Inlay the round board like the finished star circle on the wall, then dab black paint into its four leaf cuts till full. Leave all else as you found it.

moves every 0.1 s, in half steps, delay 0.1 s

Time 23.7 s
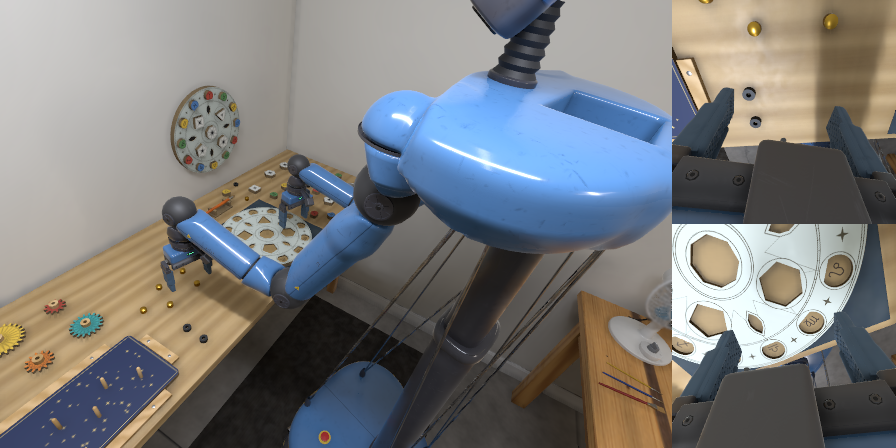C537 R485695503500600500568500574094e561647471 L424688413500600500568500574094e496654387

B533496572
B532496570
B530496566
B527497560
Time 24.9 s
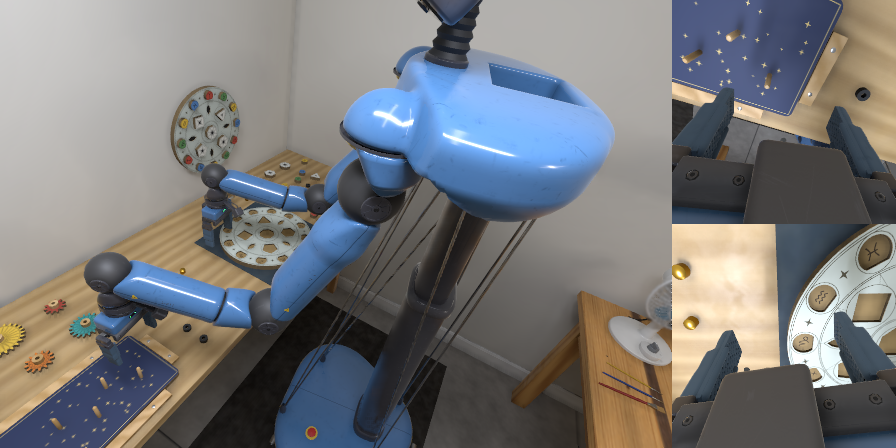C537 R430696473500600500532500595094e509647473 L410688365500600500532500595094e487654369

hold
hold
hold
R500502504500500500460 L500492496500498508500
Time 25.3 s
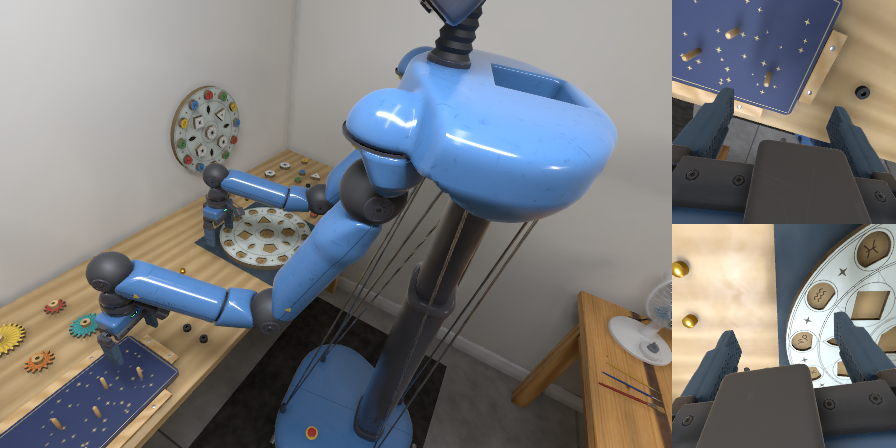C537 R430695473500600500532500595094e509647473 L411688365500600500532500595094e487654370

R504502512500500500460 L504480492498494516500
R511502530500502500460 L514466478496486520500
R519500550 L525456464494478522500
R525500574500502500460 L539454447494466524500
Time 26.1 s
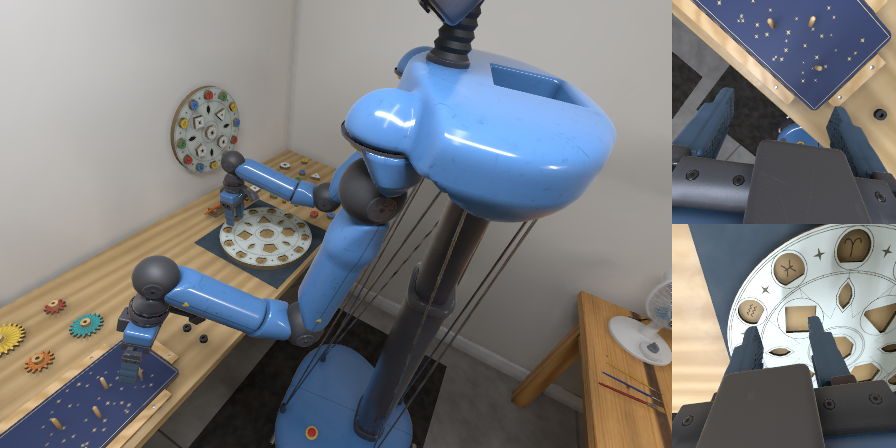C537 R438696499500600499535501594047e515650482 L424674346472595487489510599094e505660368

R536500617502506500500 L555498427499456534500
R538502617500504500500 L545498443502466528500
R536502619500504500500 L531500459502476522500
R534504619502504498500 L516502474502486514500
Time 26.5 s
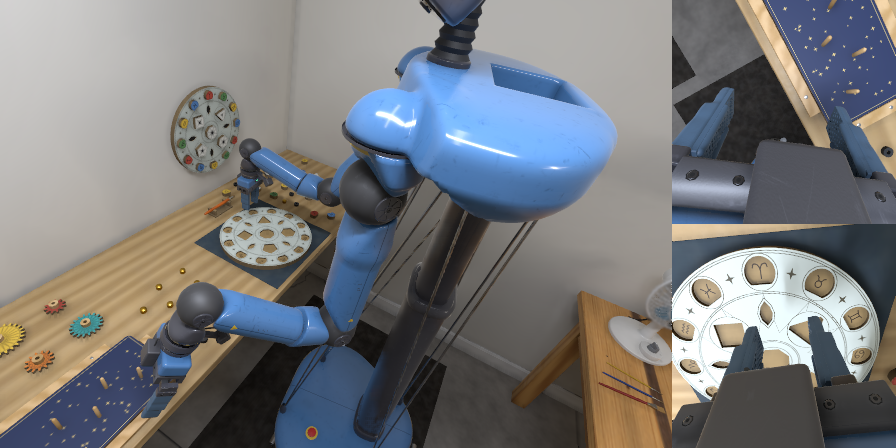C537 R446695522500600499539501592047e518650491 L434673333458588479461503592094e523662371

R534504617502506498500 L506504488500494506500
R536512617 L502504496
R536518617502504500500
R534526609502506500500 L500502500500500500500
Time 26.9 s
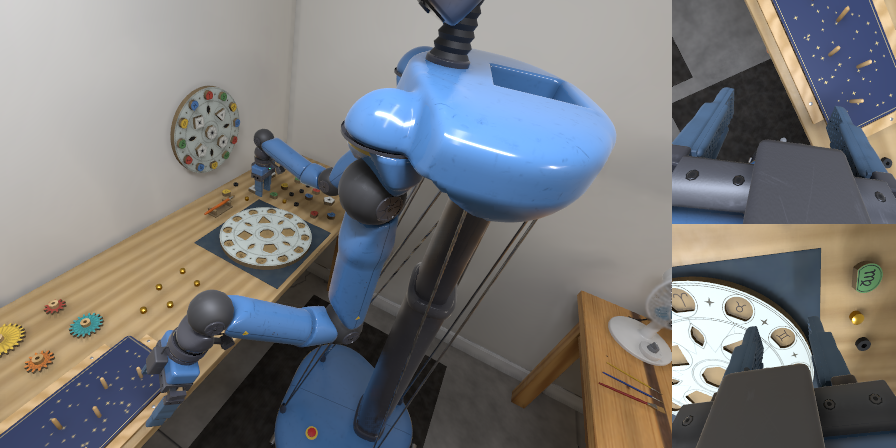C537 R454696548500600500542500591047e519647503 L437673329453585476455500589094e528662373

R532530599
R525532580500502500500
R517532558
R509524532502502502500
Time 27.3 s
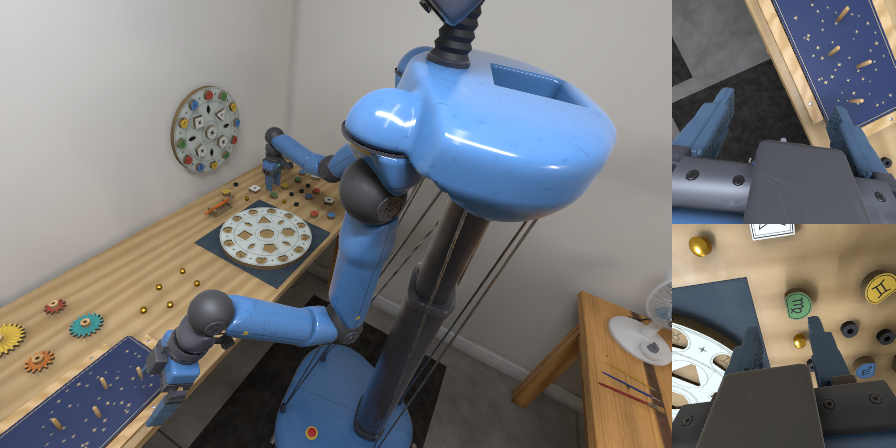C537 R461702569500600499544500590047e518641514 L437673329453585476455500589094e527662373

R504516514
R500510504
R500504500
hold
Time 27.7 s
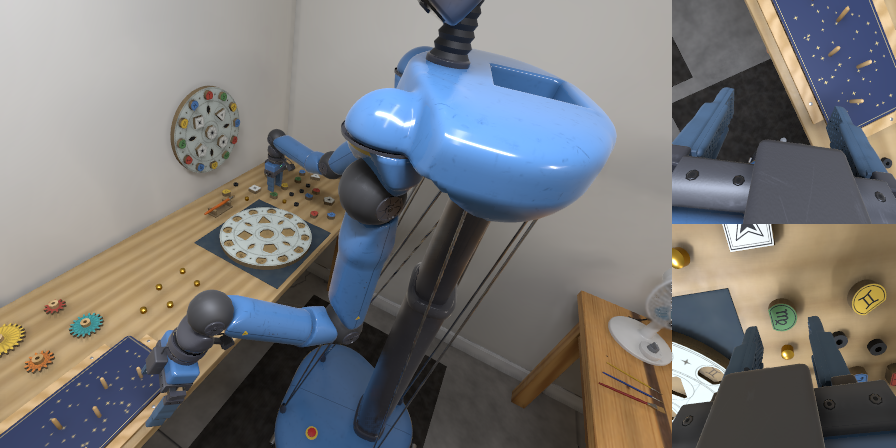C537 R462706574500600500545500589047e518639517 L437673329454585476455500589094e527662373

hold
hold
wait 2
R500504500 L502504500
hold
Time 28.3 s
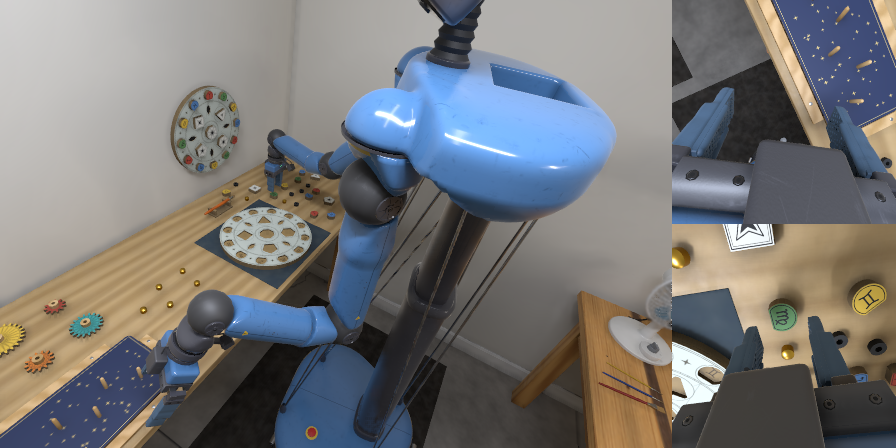C537 R462706574500600500545500589047e518639517 L437673329454585476455500589094e527662373

hold
hold
R498510500
R496518500
R498526500
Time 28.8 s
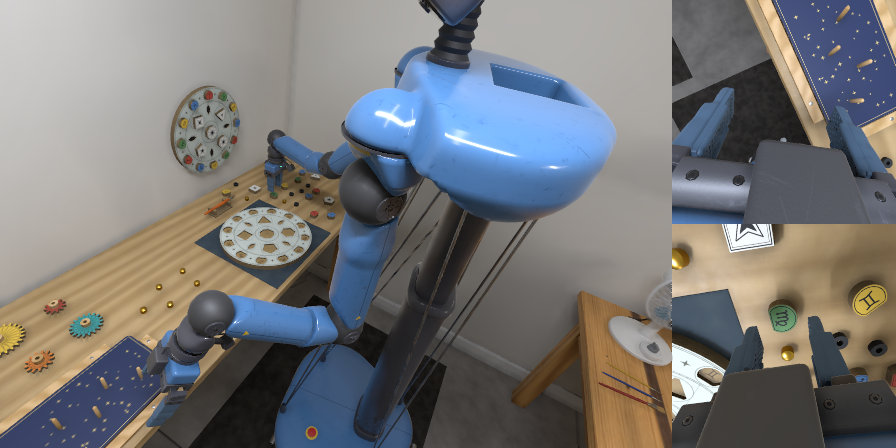C537 R462707574500600500545500589047e518639517 L437674329454585476455500589094e528662373

R498530502
R500532500
R500530500
R500524500
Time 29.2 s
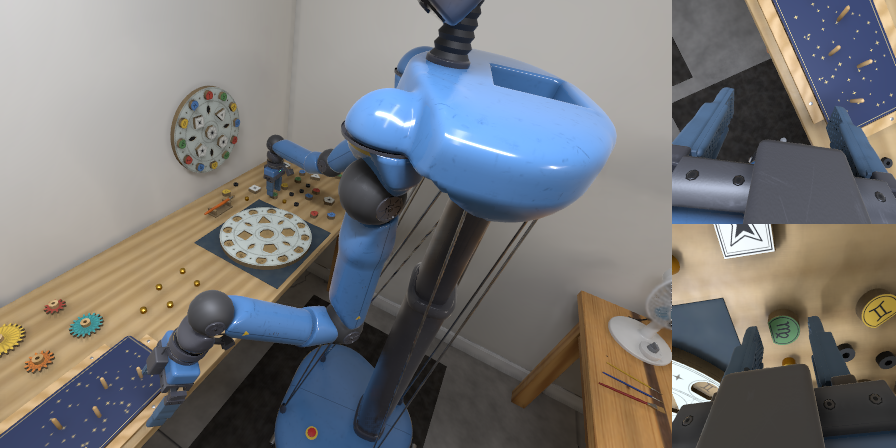C537 R461713574500600500545500589047e516638518 L437674329454585476455500589094e528662373

R500516500
hold
hold
R500502500500500498470
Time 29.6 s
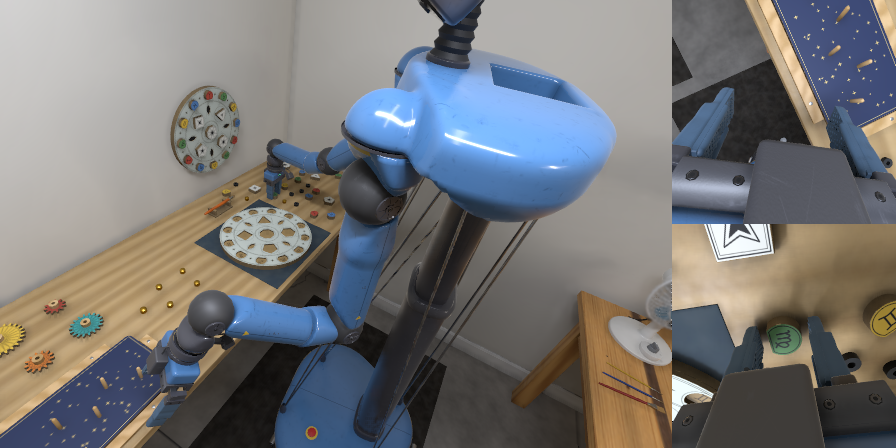C537 R462717574500600500545500589047e516637519 L437674329454585476455500589094e528662373

hold
hold
hold
hold
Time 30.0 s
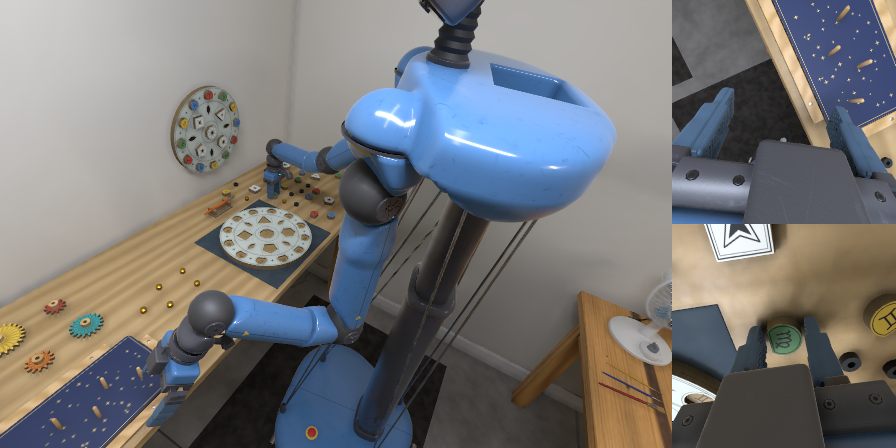C537 R462717574501600500545500589033e515636519 L437674329454585476455500589094e528662373

hold
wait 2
R500490500
R502476498
R510460486500506500500
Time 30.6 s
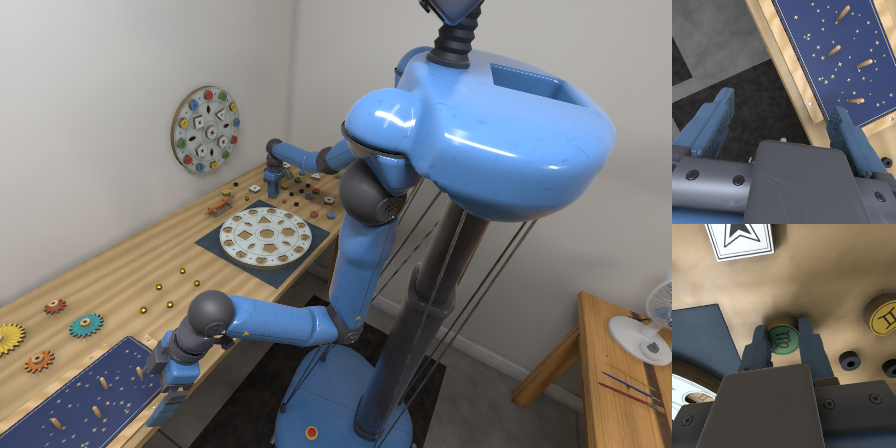C537 R462716574501600500545500589029e516637519 L437674329454585476455500589094e528662373

R519448468500514500500
R533446443500524500500
R547452419498534500500
R558470401498542500500
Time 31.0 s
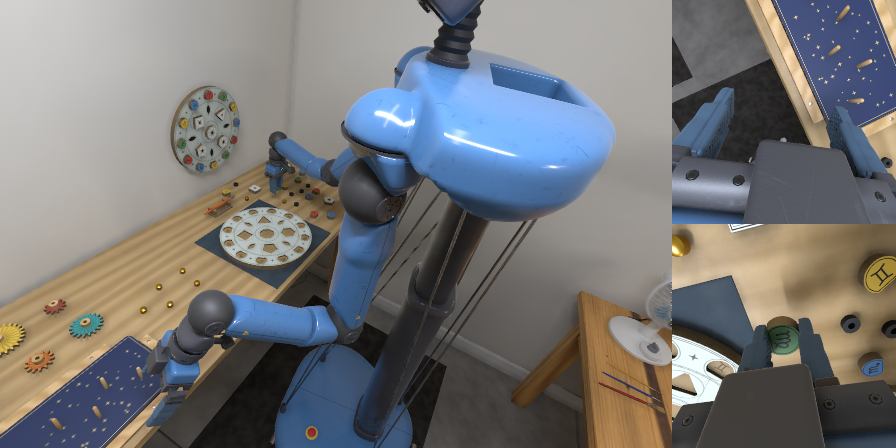C537 R465705567500600501554499584029e523646511 L437674329454585476455500589094e528662373

R564486389498546500500
R568498385498550498500
R568504383498550498500
R568510383498550498500
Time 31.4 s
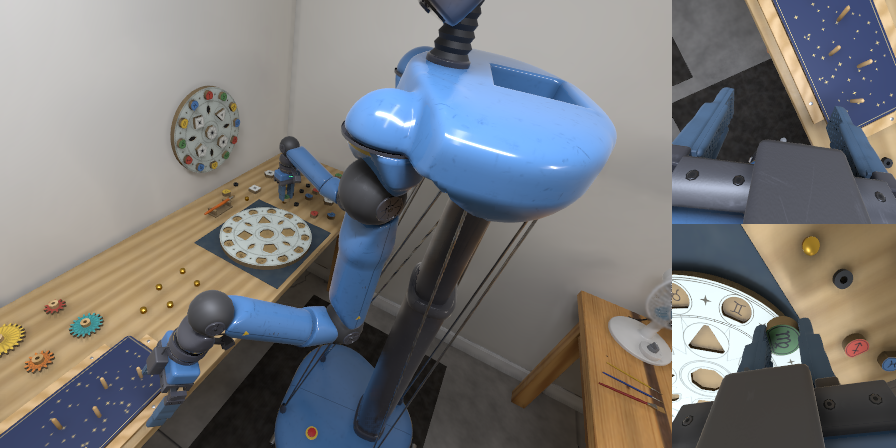C537 R479700544500600500579500561029e538658493 L437674329454585476455500589094e528662373

R568514385498550500500
R564520389498548500500
R560526397498544500500
R549530417498536500500
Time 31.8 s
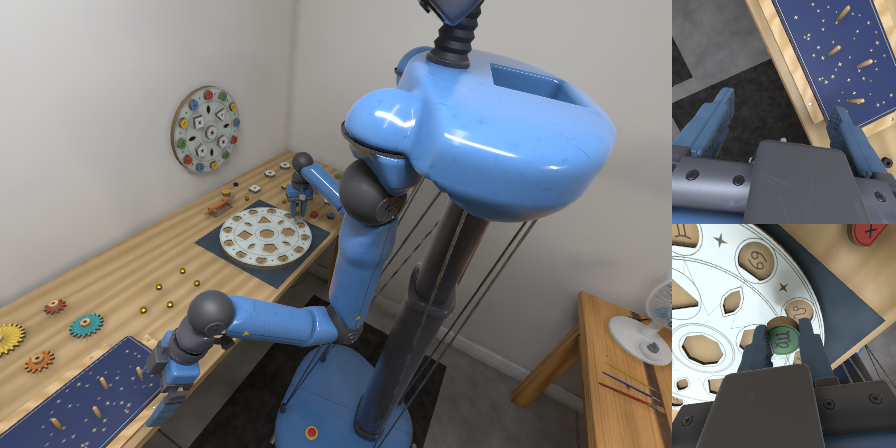C537 R492701522500600500595500532029e557662476 L437674329454585476455500589094e528662373

R537530437498528498500
R523524462500516498500
R510516482500508500500
R502510494
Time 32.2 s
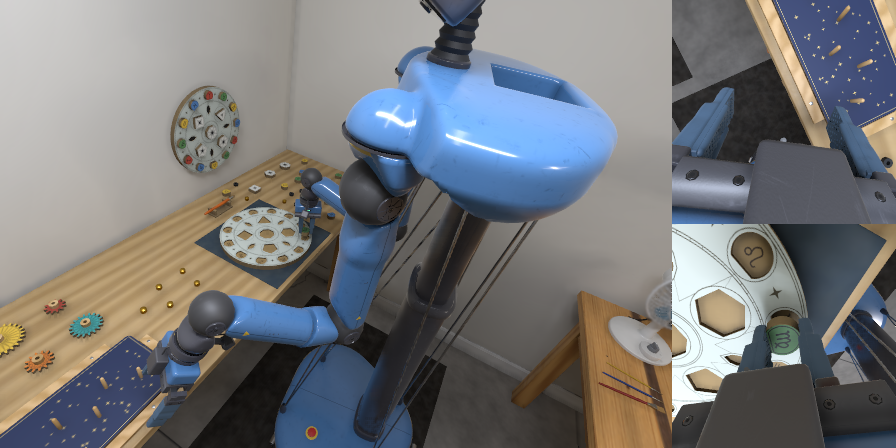C537 R502707505501600500600499507029e571662468 L437674329453585476455500589094e528662373

hold
hold
hold
R500506500500502500500
R500512502500506500500
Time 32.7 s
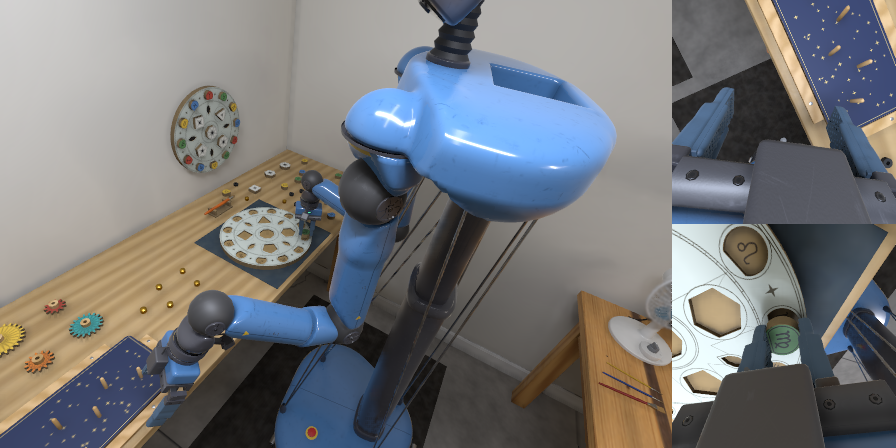C537 R502708504500600500600500506029e572662468 L437674329454585476455500589094e528662373

R500514502
R500516502500502500500
R500516500500502500500
R500514500
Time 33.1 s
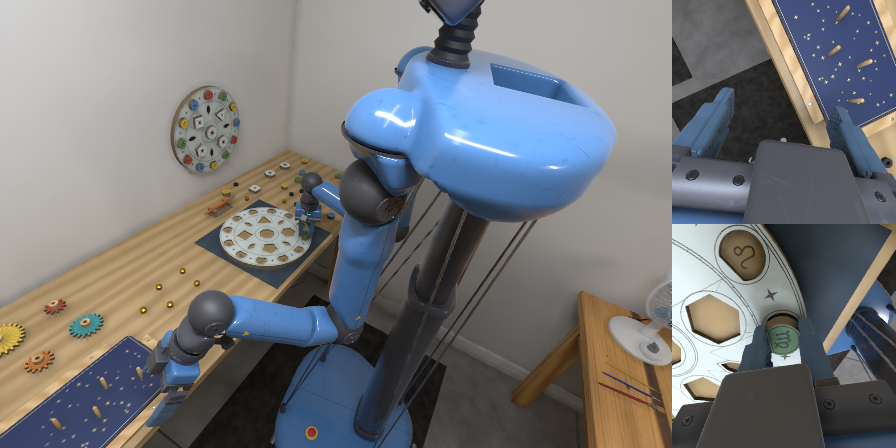C537 R502711505501600499600499503029e572662468 L437674329454585476455500589094e528662373

R500510500
R500508500
hold
hold
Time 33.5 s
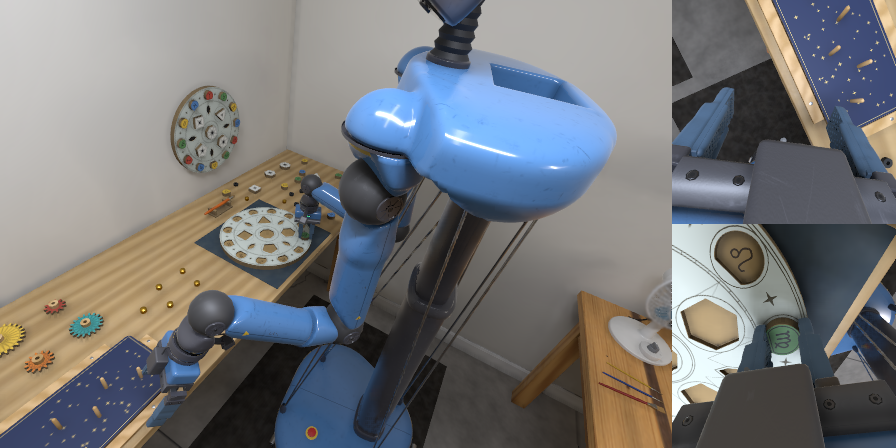C537 R502713505500600499600500502029e572662468 L437674329453585476455500589094e528662373

R500502500500500500517
hold
hold
hold
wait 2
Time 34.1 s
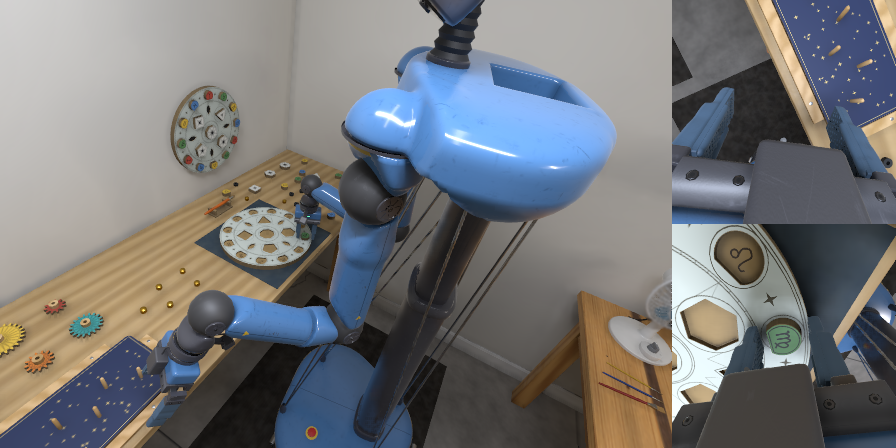C537 R502713505500600499600500502046e572662468 L437674329454585476455500589094e528662373

hold
R502492500
R502478504
R504466514
R510460528500498500500
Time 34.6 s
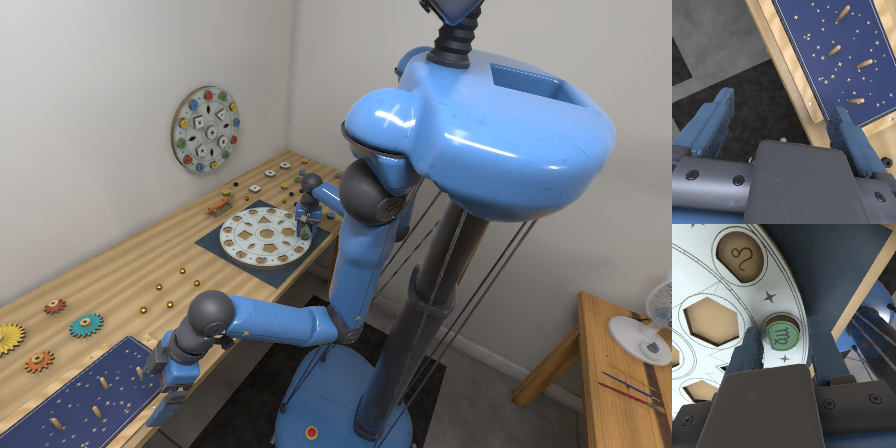C537 R502710505500600499600500502046e572662468 L437674329454585476455500589094e528662373

R517464554
R525472578500496500520
R530486601500496500500 L500502500
R534498615502496500500
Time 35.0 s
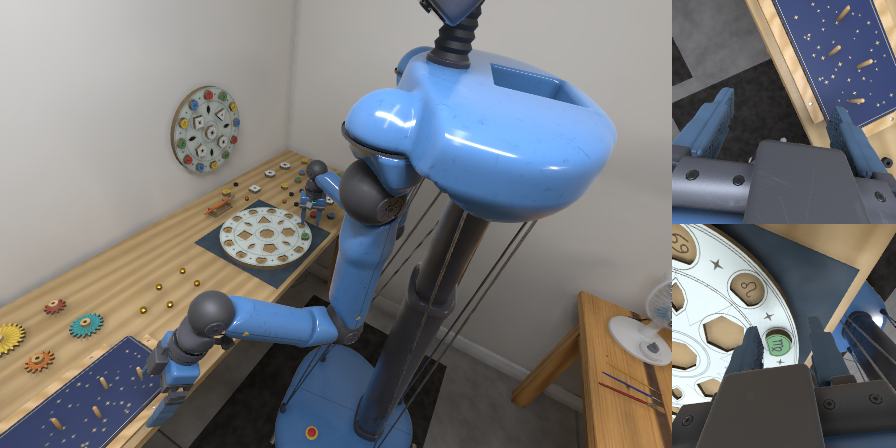C537 R505703514500600499600500504046e567662469 L437674329453585476455500589094e528662373

R538504621502494500500
R540504623
R540506623502496498500
R538508623502494498500
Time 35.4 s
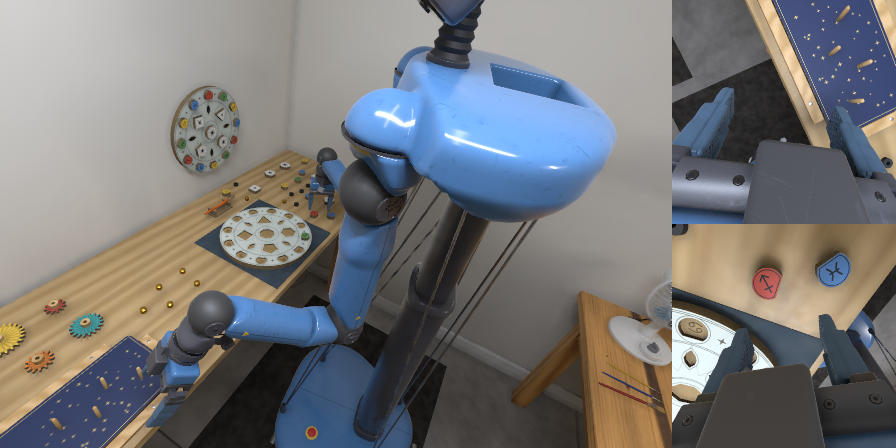C537 R513702538499600499600501507066e557662478 L437674329453585476455500589094e528662373

R536512619502494500500
R534516609502496500500
R529516586502496498500
R521514562
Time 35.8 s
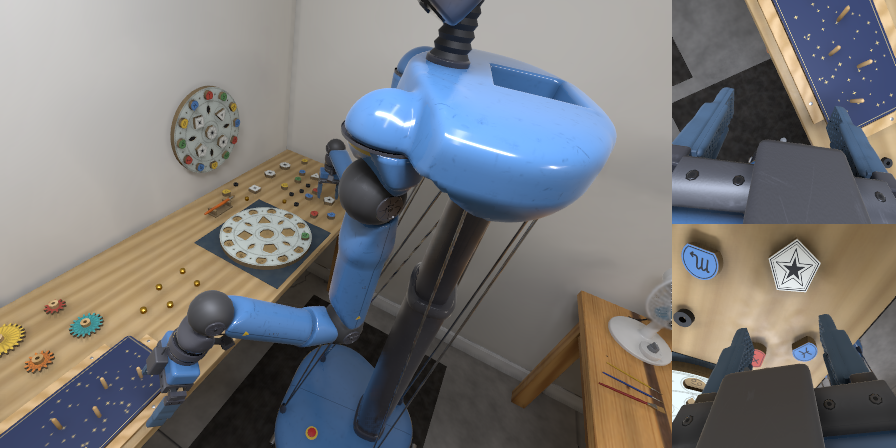C537 R521703564499600499599501511066e552660495 L437674329453585476455500589094e528662373

R511512538
R504510518
R502506506
hold
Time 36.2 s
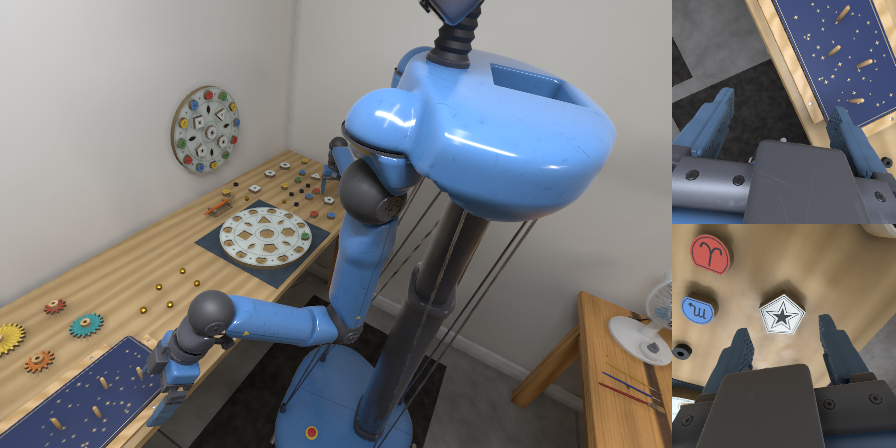C537 R525706577500600500599500512066e551658502 L437674329453585476455500589094e528662373

hold
hold
R498510500500496500500
R498518500500494500500
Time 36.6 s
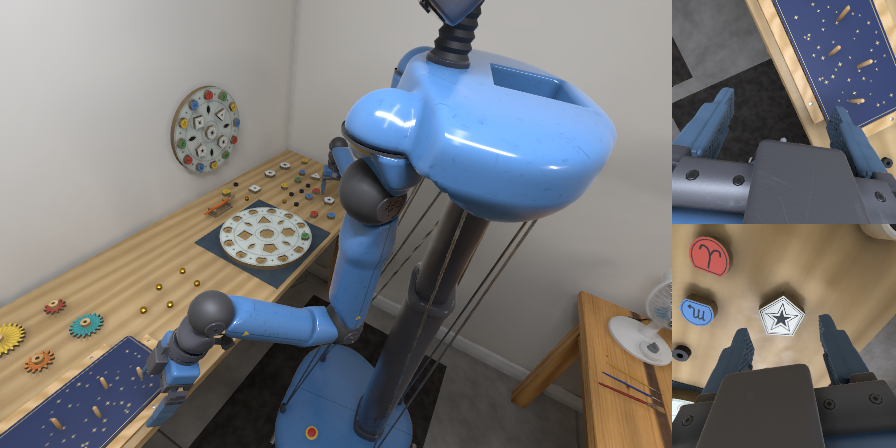C537 R525706577500600500599500513066e551658502 L437674329453585476455500589094e528662373

R498526498
R500532498500498500500
R500534500
R500532500
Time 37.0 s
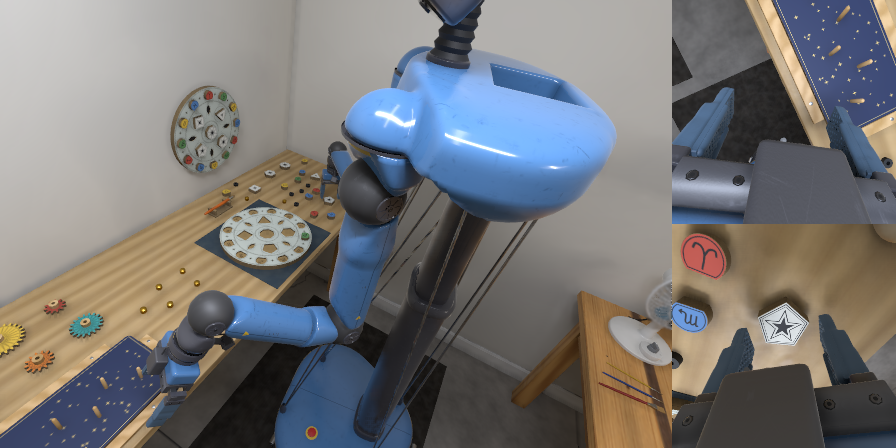C537 R525711577500600500599500516066e551658501 L437674329454585476455500589094e528662373

R500524500
R500516500
hold
hold
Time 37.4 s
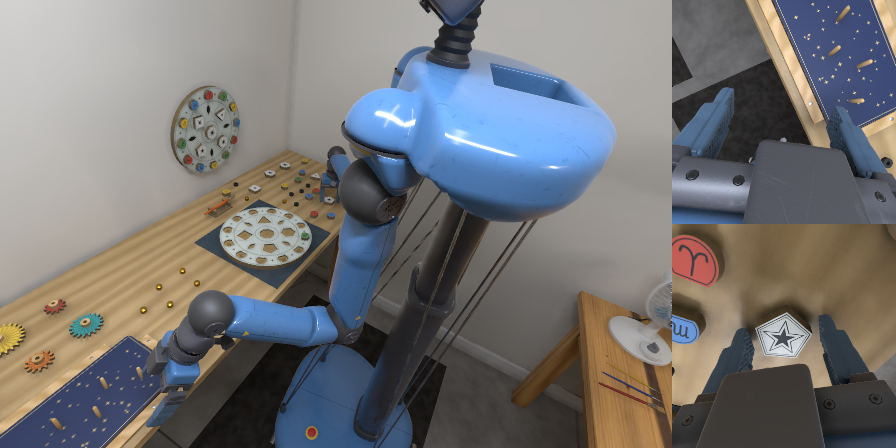C537 R525716577500600500599500516066e551658501 L437674329454585476455500589094e528662373

R502502500500500500470
hold
hold
hold
hold
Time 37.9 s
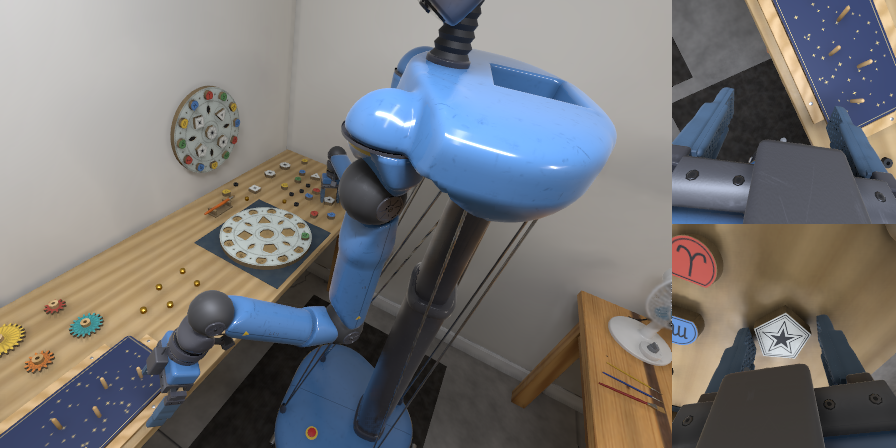C537 R525716577500600500599500516055e551658501 L437674329453585476455500589094e528662373

hold
hold
hold
R498490498
R498476496500498500500
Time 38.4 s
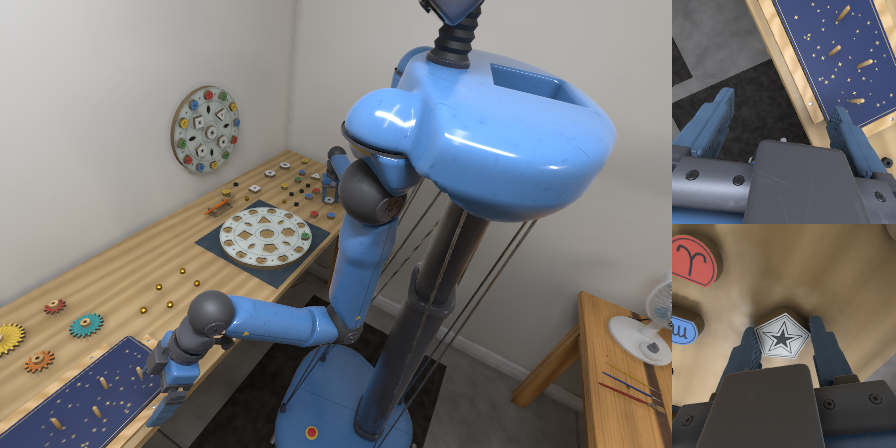C537 R525716577500600500599500516049e551658501 L437674329454585476455500589094e528662373

R492460486500494500500
R483448470500490500500
R469446447500482500500
R457452425498476500500
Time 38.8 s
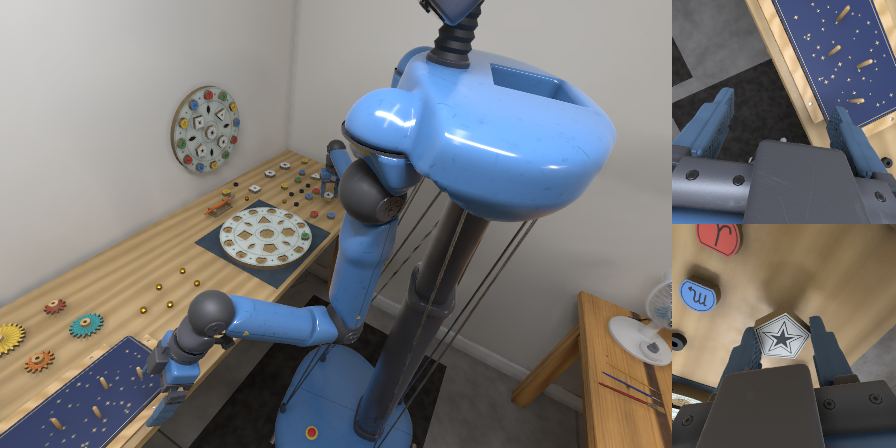C537 R522706572500600501598500521049e551659499 L437674329453585476455500589094e528662373

R446468405498470500500
R438484393498464500500
R436496387500462500500
R436502387500462502500
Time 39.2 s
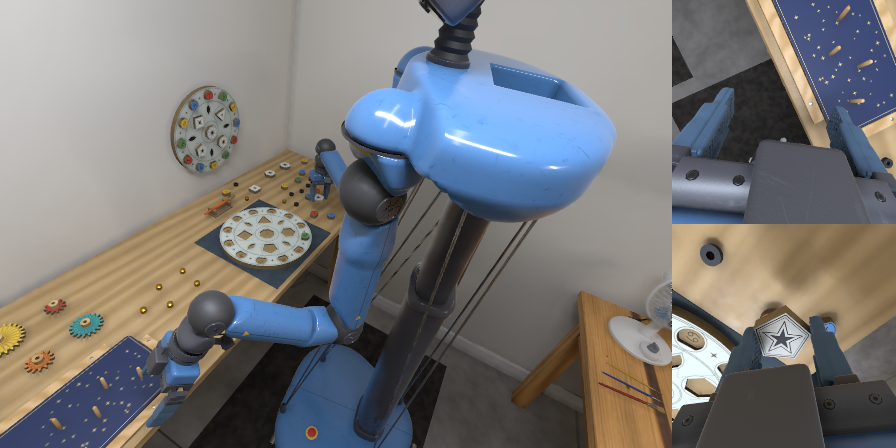C537 R510699551501600501590499544049e552661488 L437674329454585476455500589094e528662373

R436502387498462502500
R434502387498462500500
R434504387498462500500
R434506387498462502500
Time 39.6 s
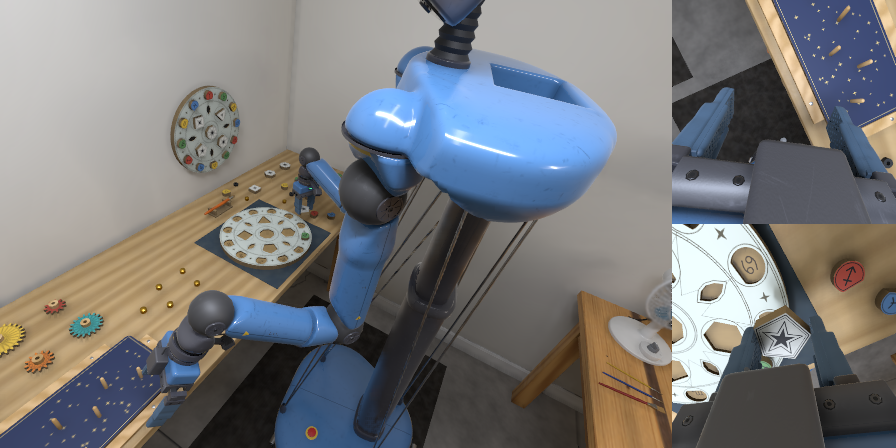C537 R495699526501600501573499568049e555662478 L437674329454585476455500589094e528662373

R434510387498464502500
R434514387498464500500
R436520391498464500500
R442526399498466502500
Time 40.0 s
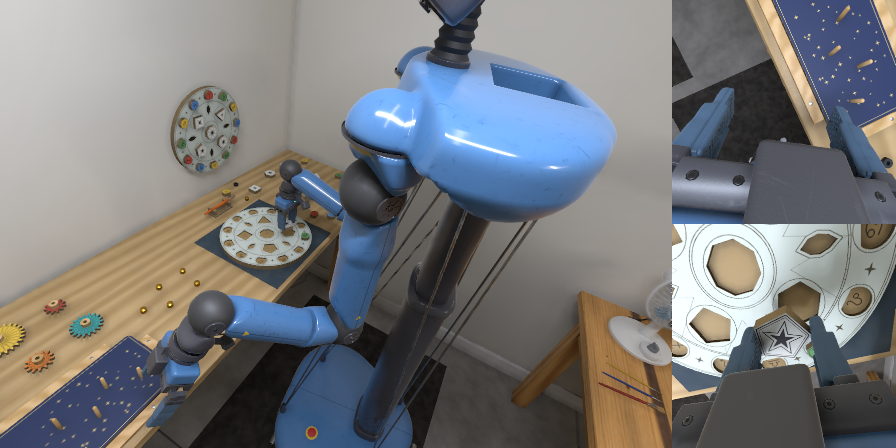C537 R481701502500600501552499586049e555662476 L437674329454585476455500589094e528662373

R453528419498472502500
R465528439500480500500
R477522464500488500500
R488516484
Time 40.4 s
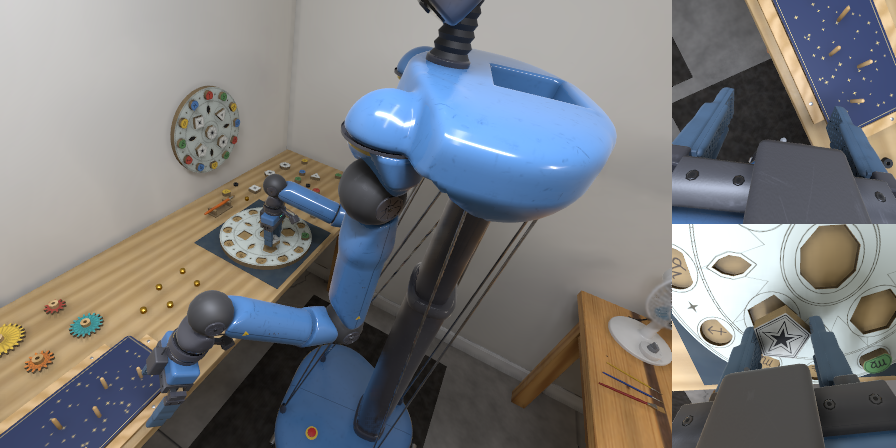C537 R473706487500600501536499593049e550662475 L437674329454585476455500589094e528662373

R496510494498498502500
R500504498
hold
hold
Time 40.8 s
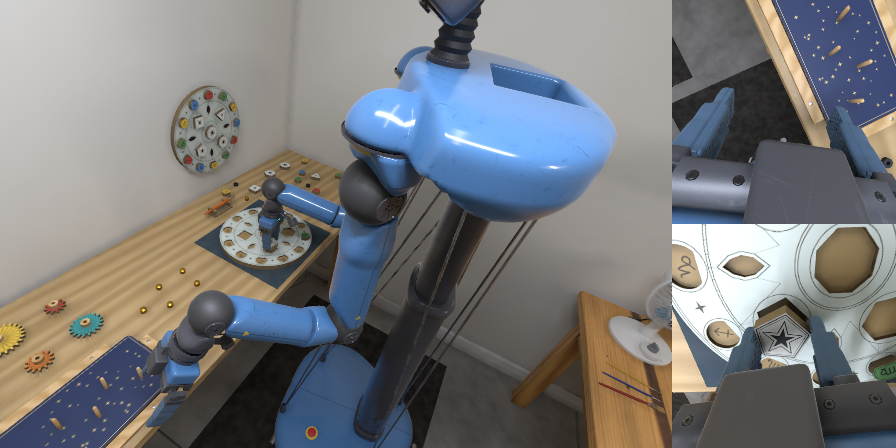C537 R471708484500600500534500594049e550662475 L437674329453585476455500589094e528662373

R500506500
R498512500
R500516500
R500516502
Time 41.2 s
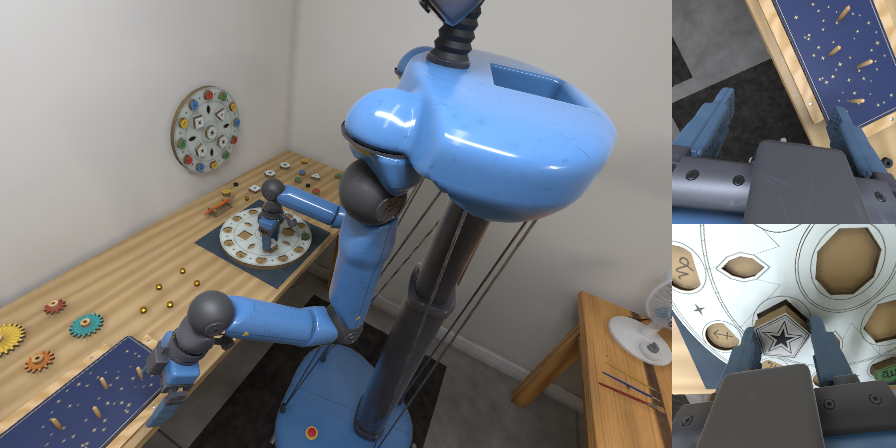C537 R471709484500600500534500594049e550662475 L437674329454585476455500589094e528662373

R500514500
R500512500
R500512500
R500510500
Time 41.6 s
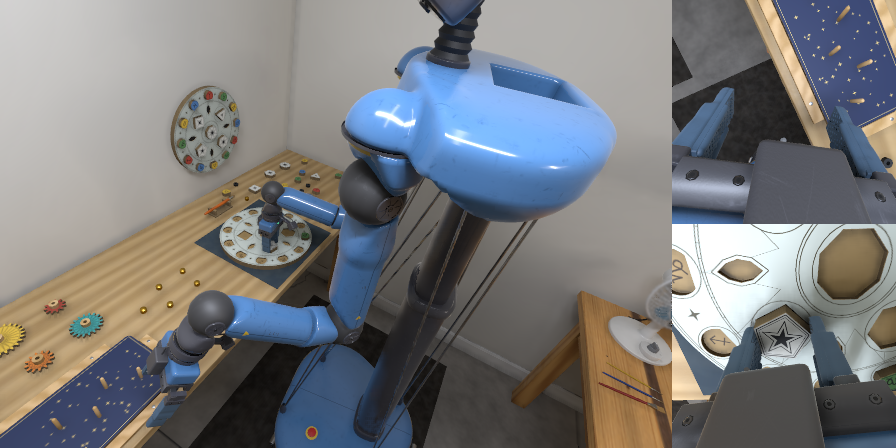C537 R471711484500600500534500594049e550662475 L437674329454585476455500589094e528662373

hold
hold
hold
R500502500500500498510
R500502500500500498509
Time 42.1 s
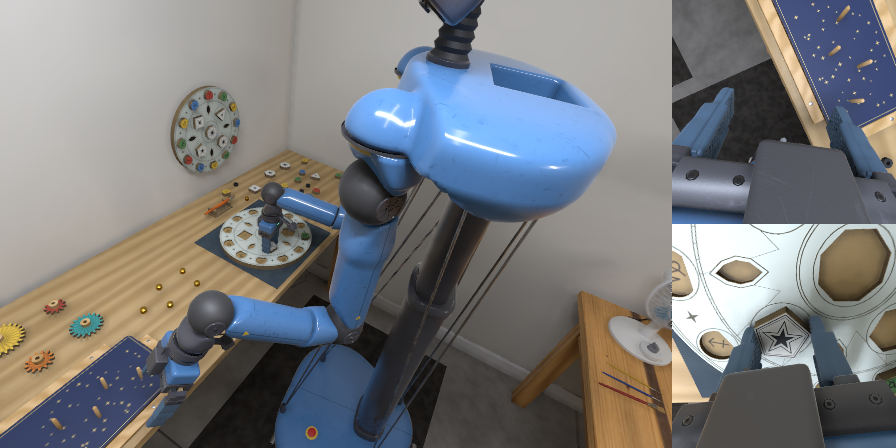C537 R471712484500600500534500594049e550662475 L437674329454585476455500589094e528662373

hold
hold
R502496500
R502486502
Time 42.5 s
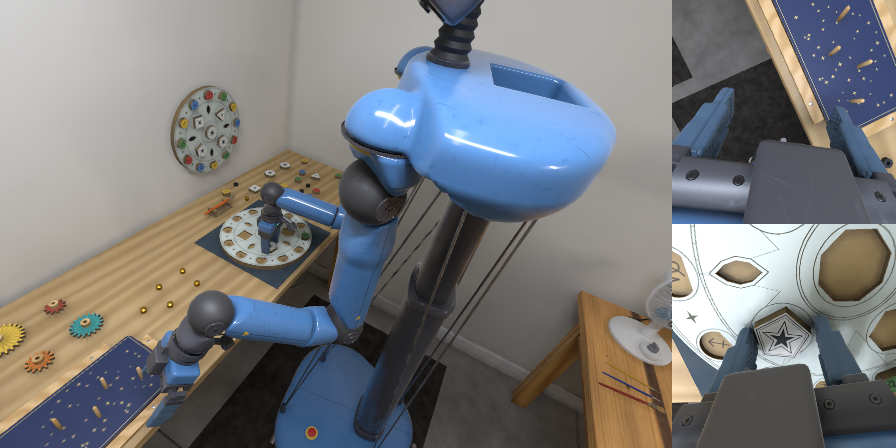C537 R471712484501600500534500594058e550662475 L437674329454585476455500589094e528662373

R502474508
R506464518500502500500
R511462538
R519468562500502500500
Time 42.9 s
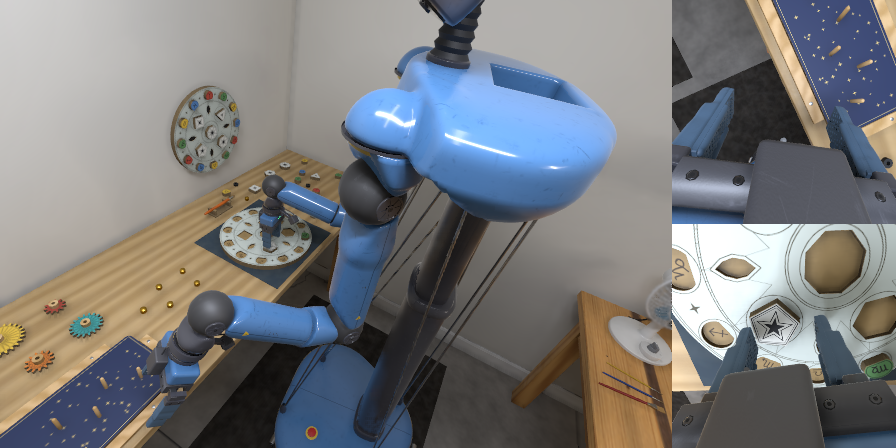C537 R472707486500600500534500594058e550662475 L437674329454585476455500589094e528662373

R527478586500504500488
R532492605500504500500
R536500613502504500500
R536504617502504500500
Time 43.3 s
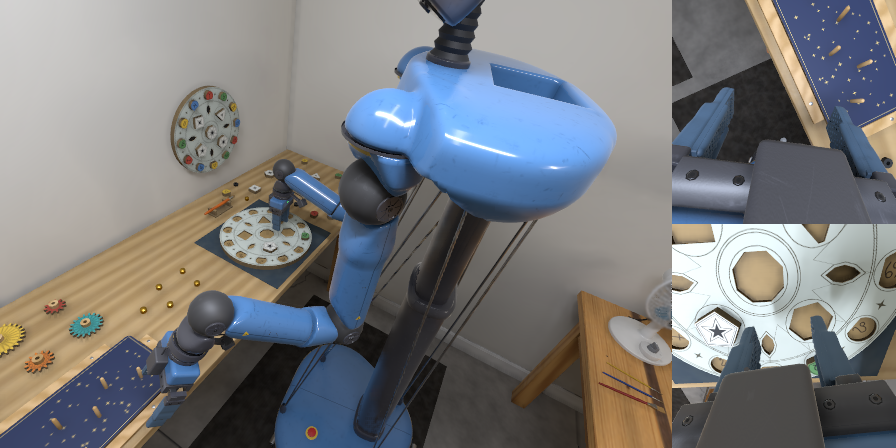C537 R478701507500600499536501593046e550662478 L437674329453585476455500589094e528662373

R536504619500504500500
R536502621500504500500
R536502621502504498500
R538504621502504498500
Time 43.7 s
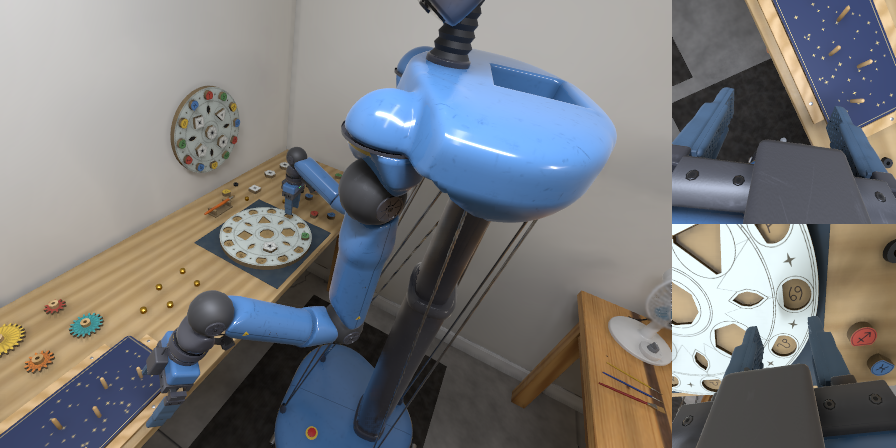C537 R486701533499600499539501592046e548661483 L437674329453585476455500589094e528662373

R538506621502504500500
R536508619502506500500
R536510615
R534514609502504498500
